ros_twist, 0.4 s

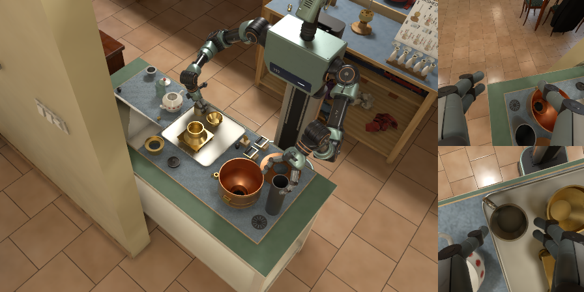R 311 -405 76, -25 5 -97, 22 97 -1, 75, tips 0 -47 146, 12 45 147, -12 45 146. L 663 280 436, 69 -18 -70, -25 -97 0, 89, tips 0 54 146, 12 -52 147, -12 -52 147. Base. Camera 1421 590 1664, -48 -37 -80, -64 77 4

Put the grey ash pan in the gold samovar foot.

right_twist: {linear: {x: 0.130, y: -0.008, z: 0.016}, angular: {x: -0.05, y: -0.06, z: -0.86}}
right_gripper: {position: 0.064}
right_thumb: {thumb_x: 0.000, thumb_y: 0.007, thumb_z: 0.000}
right_index: {index_x: 0.000, index_y: -0.009, index_z: 0.000}
right_middle: {middle_x: 0.000, middle_y: -0.007, middle_z: 0.000}
left_twist: {linear: {x: 0.000, y: 0.000, z: 0.000}, angular: {x: 0.00, y: 0.00, z: 0.00}}
left_gripper: {position: 0.089}
left_thumb: {thumb_x: 0.000, thumb_y: 0.000, thumb_z: 0.000}
left_index: {index_x: 0.000, index_y: 0.000, index_z: 0.000}
left_middle: {middle_x: 0.000, middle_y: 0.000, middle_z: 0.000}
cmd_vel: {linear: {x: 0.000, y: 0.000}, angular: {z: 0.000}}
